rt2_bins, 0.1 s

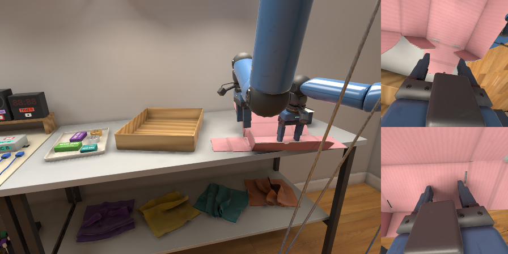R 455 -57 756, 14 0 -99, -1 -100 0, 63. L 476 131 838, -1 -6 -100, -100 6 1, 71. Base. Camera -321 458 1121, 93 -13 -34, -15 -99 -3

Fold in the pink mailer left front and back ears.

0 128 128 128 128 128 128 82 130 126 128 130 129 128 0 128 128 128
